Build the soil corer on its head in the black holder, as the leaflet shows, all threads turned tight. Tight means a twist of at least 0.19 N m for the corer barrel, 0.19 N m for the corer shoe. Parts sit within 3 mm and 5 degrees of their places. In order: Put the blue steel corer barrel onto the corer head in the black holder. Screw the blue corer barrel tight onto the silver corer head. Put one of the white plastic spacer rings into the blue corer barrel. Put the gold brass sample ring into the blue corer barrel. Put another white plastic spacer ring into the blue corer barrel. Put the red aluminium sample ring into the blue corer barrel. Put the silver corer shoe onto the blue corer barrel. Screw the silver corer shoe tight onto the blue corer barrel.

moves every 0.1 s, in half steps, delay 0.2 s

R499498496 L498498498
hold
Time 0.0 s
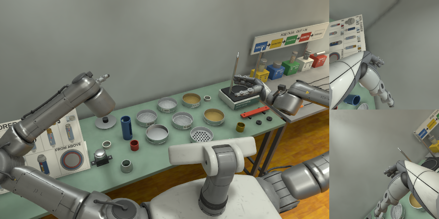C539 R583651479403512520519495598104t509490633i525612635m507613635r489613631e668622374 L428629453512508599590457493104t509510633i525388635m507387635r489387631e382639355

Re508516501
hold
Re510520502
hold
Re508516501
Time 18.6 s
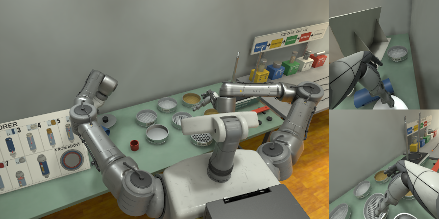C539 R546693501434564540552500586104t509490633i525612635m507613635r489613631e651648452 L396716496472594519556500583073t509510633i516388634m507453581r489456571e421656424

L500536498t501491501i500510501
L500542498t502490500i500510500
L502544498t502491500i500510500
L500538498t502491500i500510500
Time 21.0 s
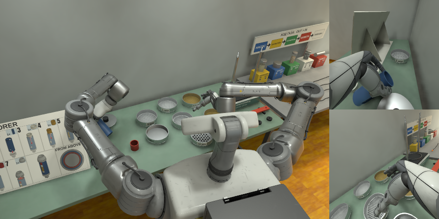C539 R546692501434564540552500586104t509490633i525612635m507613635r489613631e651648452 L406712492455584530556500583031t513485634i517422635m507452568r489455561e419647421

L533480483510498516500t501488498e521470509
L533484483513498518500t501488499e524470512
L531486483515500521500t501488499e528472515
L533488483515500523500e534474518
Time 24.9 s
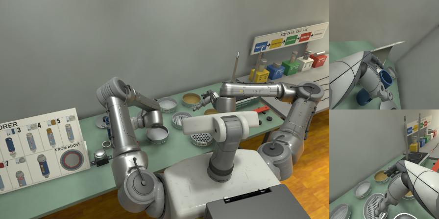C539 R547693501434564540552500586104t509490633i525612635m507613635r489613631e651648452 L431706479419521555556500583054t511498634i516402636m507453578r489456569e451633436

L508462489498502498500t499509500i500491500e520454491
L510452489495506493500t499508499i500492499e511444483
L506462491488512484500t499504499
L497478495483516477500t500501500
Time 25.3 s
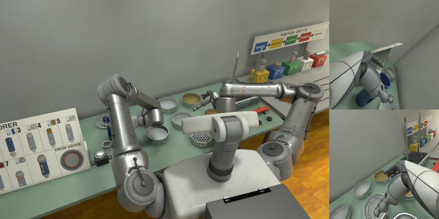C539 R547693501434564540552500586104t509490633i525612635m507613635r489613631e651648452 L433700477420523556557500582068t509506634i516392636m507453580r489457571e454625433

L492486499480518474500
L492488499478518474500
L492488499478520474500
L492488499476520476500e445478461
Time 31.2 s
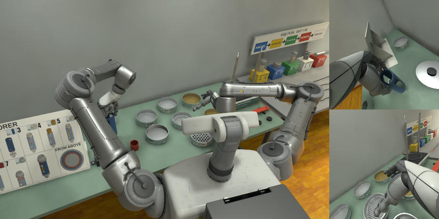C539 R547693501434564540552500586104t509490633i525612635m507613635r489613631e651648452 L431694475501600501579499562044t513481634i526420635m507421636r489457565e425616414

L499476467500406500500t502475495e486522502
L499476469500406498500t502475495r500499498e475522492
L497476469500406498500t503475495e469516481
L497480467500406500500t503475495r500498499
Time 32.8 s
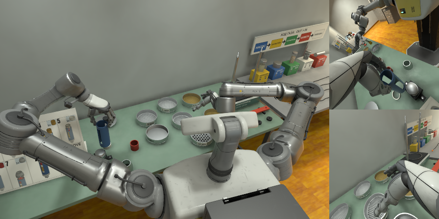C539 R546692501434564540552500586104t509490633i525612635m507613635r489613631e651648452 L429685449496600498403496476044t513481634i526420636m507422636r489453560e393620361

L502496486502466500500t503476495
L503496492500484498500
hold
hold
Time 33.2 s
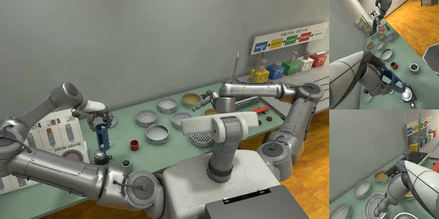C539 R546692501434564540552500586104t509490633i525612635m507613635r489613631e651648452 L429685445497600497418496443044t513481634i526420636m507422636r489453560e391622352

hold
hold
hold
L504494499
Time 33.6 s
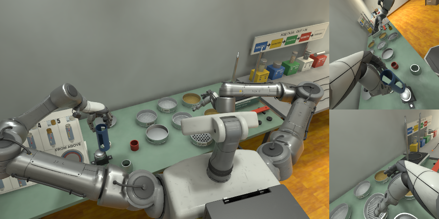C539 R546693501434564540552500586104t509490633i525612635m507613635r489613631e650648453 L429685445498600497419497442044t513481634i526420636m507422636r489453560e391622351

hold
L504494499
hold
hold
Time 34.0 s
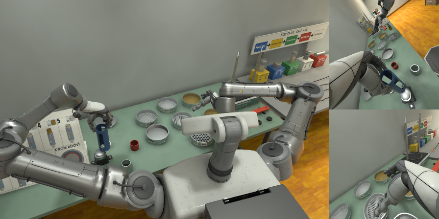C539 R546692501434564540552500586104t509490633i525612635m507613635r489613631e650648453 L429685445498600497418497442044t513481634i526420636m507422636r489453560e391622352

L503494496500500502500
L500496498498500502500
L498498500493500503500
L496502499489500504500
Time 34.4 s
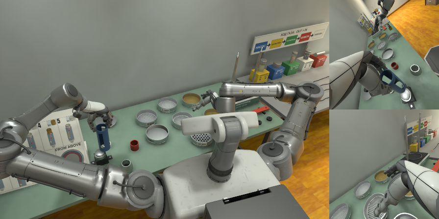C539 R546692501435564540552500586104t509490633i525612635m507613635r489613631e650648452 L430685445497600497418496442044t513481634i526420636m507422636r489453560e391622352

L495504495491500507500
L491506492495498507500
L491506491497500506500
L495506491497500504500
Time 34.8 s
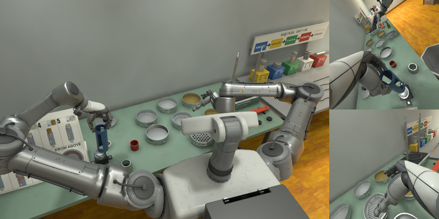C539 R546693501435564540552500586104t509490633i525612635m507613635r489613631e650648453 L428687444494599491419490443044t513481634i526420636m507422636r489453560e392621354

L499504494
L499500496500500500500
L495498493
L491498491503500496500
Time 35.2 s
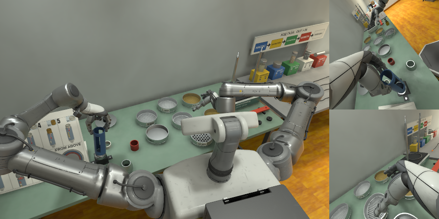C539 R546692501435564540552500586104t509490633i525612635m507613635r489613631e651648452 L427689443492599489419487443044t513481634i526420636m507422636r489453560e392621354

L488498488505500493500
L486496488508500491500
L486498488508500491500
L488500488508500491500
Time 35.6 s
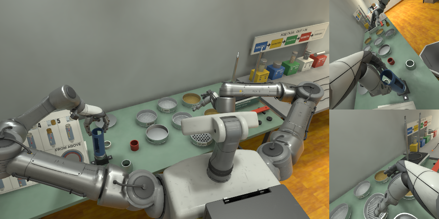C539 R546692501434564540552500586104t509490633i525612635m507613635r489613631e651648452 L424689442496600492419492442044t513481634i526420636m507422636r489453560e391623350

L493500491505500493500
L499502496503500496500
L502500500t505475494i498513497
L504500501
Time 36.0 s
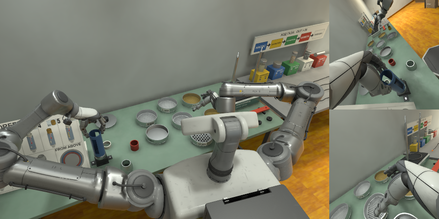C539 R546692501435564540552500586104t509490633i525612635m507613635r489613631e651648452 L422690440502600497418500442044t513481634i526420636m507422635r489453560e390626346

hold
hold
L503498496503500505500
L503498496505504507500
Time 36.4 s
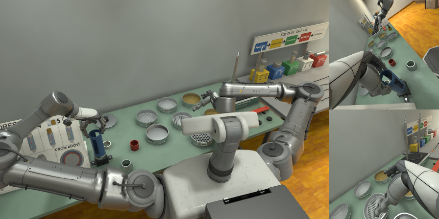C539 R546692501434564540552500586104t509490633i525612635m507613635r489613631e650648453 L422690440502600497418500442044t513481634i526421635m507422635r489453560e390626346

L503498496505526505500
L505498497502552500500
L504500499500576500500
L504500499498594502500
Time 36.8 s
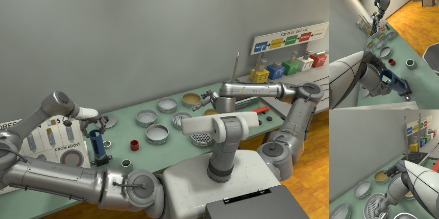C539 R546692501434564540552500586104t509490633i525612635m507613635r489613631e651648453 L423690440499600500412499453044t513481634i525420635m507422635r489453560e390626349

L505500497498602502500
L505498497498604502500e522492603
L503498494498606502500
L503500494500606502500
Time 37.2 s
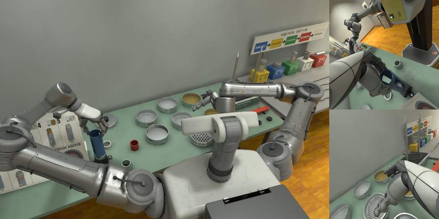C539 R546693501435564540552500586104t509490633i525612635m507613635r489613631e650648453 L423690440500600501402500519044t513481634i525421635m507422635r489453560e392625368

L503500494500604502500e532492580
L501498494497604504500
L501498494497606504500
L501500496499606504500e527486545
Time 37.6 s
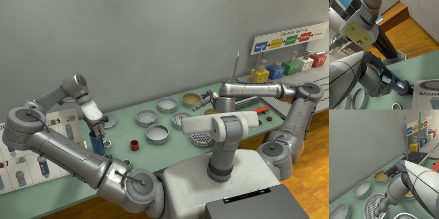C539 R546693501435564540552500586104t509490633i525612635m507613635r489613631e650648453 L423690439501600501443500582044t513482634i525421635m507422635r489453560e398623383

L501500496500604502500e527474531
L499498496500604502500e529460519
L499498496500604502500
L499498496500606502500e511472492
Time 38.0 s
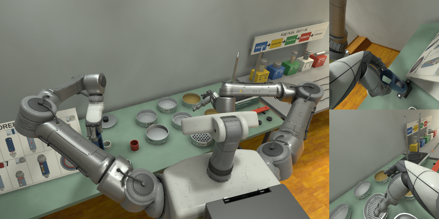C539 R546692501434564540552500586104t509490633i525612635m507613635r489613631e651648452 L423690439501600500516500599044t513482634i525421635m507422635r489453560e403618388

L497498495502606502500
L496498497502604502500
L496498497502606502500e487486453
L496500499500606502500
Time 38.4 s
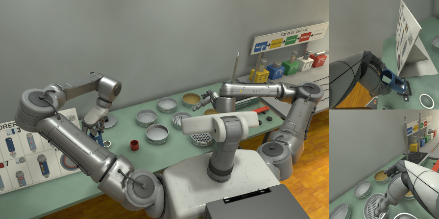C539 R546693501434564540552500586104t509490633i525612635m507613635r489613631e651648452 L423690439500600500580500559044t513482634i526421635m507422635r489453560e403613383

L498498500500606500500
L498498500502604500500
L498498500502604498500
L498498500502600500500
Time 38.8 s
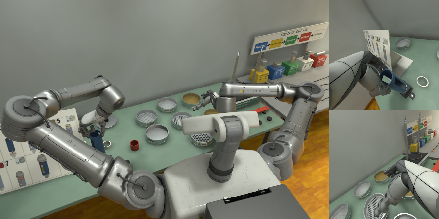C539 R546693501434564540552500586104t509490633i525612635m507613635r489613631e651648452 L422690439499600499599500487044t513482634i526421635m507422635r489453560e397614368

L498498498502564500500
L500498498
L502498500502504498500
hold
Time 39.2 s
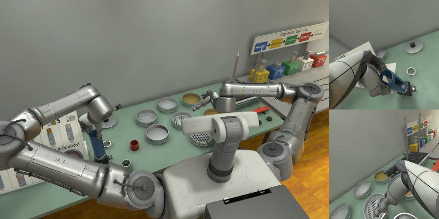C539 R546692501434564540552500586104t509490633i525612635m507613635r489613631e651648452 L422690439499600499577500436044t513482634i526421635m507422635r489453560e393618354

L501500496t504481497i499509498m500509497
L501500496502496500500t501494499i499503499m500503499
L500500498502490500500t500501500i500499500m500499500
L502500498500470500500
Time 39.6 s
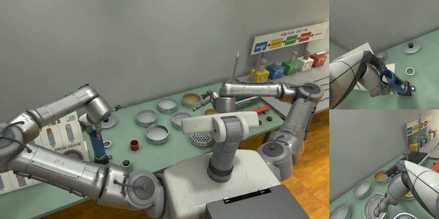C539 R546692501434564540552500586104t509490633i525612635m507613635r489613631e650648453 L422691439499600500577501436044t513482634i526420635m507422635r489453560e393619354

L502500498500446498500i500499500
L502500500500422500500t500501500m500499500e528472590
L502498500500402500500t500502500i500497500m500497500
L504496501500394502500t499504500i500495500m500493500r500501503
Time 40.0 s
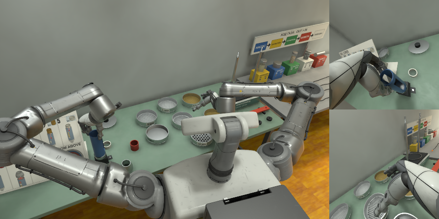C539 R546692501435564540552500586104t509490633i525612635m507613635r489613631e650648453 L422691439500600500592500461048t513484634i526419635m507420635r489453560e396615365

L502498500500392502500r500503506e534496591
L502498498500392500500t500501500r500503507e532498576
L502500498500392500500t500498500r500502507e531494562
L500498498500392500500
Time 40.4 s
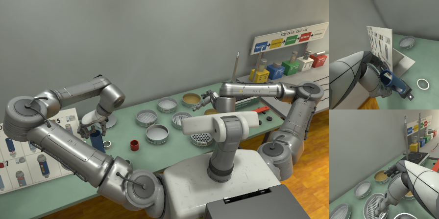C539 R546693501435564540552500586104t509490633i525612635m507613635r489613631e650648453 L422691439500600501593500536058t512488634i526414635m507414635r489456565e402613382

L500498500500392500500t500498500r500500503e510516536
L500500498500392500500
L500498498500392498500
L500498498500394498500e485522494
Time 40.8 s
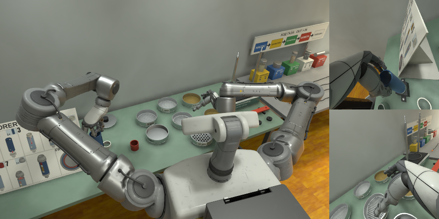C539 R546693501434564540552500586104t509490633i525612635m507613635r489613631e650648452 L422691439499600500540500592056t513486634i526414635m507413635r489457571e405616389

L500500498502392498500
L500498498502392500500
L498498498502392498500
L498500498502392498500
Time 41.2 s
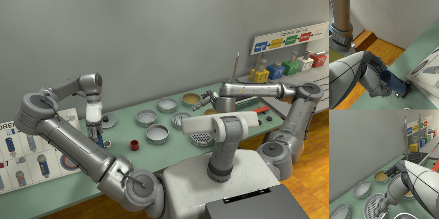C539 R546692501434564540552500586104t509490633i525612635m507613635r489613631e651648452 L422691439499600500463500593056t513486634i526414635m507413635r489457571e400620384

L500498498502392498500
L503498496502392498500
L503498496504392499500
L500498498504392499500
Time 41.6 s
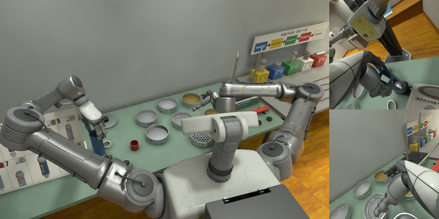C539 R546692501434564540552500586104t509490633i525612635m507613635r489613631e651648452 L422691439499600499408499539056t513486634i526414635m507413635r489457571e393623369

L500496498504392499500
L502496498504392501500
L502498498504392501500
L502496498504396499500
